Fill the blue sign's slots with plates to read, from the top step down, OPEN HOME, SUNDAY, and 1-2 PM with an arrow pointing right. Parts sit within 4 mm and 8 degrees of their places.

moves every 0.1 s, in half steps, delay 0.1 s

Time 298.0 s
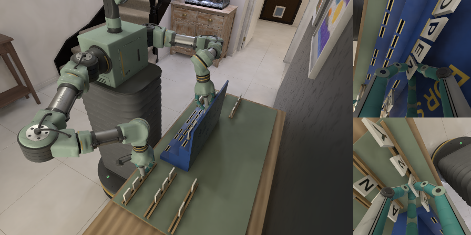C542 R475684370505600497498503600002t500493646i511507646m494503646e409610345 L543652439522597490586485550020t500518646i516491647m484491647e552604511

R505454504 L501460515
R513434507 L499452532
R534418516499500498500 L501458561501500502500
R561412528498498496500 L506474590500500504500
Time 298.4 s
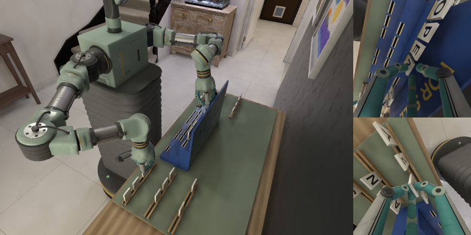C542 R477677371505600497498503600002t500493646i511507646m494503646e409608345 L543646442522597490586485550020t500518646i516491647m484491647e553601512

R586412545497498495500 L513496616501498506500
R598412558497500495500 L522514629501498506500
R600414566497500495500 L530526634504498507500
R598412572496500493500 L535534631505498509500
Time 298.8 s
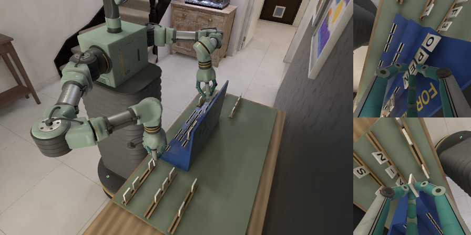C542 R490663377508600496498504600002t500493646i511507646m494503646e421604345 L546645459520598491586488550020t500518646i516491647m484491647e555600528

R593416570 L540538628505498509500
R586420567496500493500 L546542623503498510500
R578434556 L555546618503498510500
R569452540e577462533 L564552613503498510500
